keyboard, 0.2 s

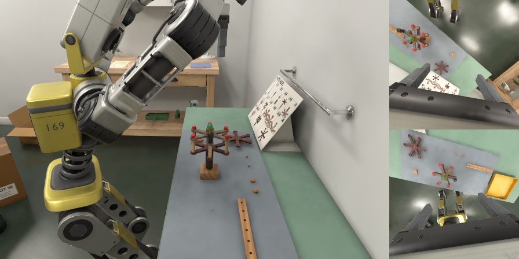R 48 116 767, 0 100 0, 40 0 -92, 110. L -41 99 1083, 0 100 0, -40 0 92, 110. Base. Camera 1386, 0 44 90, 100 0 0

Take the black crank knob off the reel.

B -2 0 -1.8
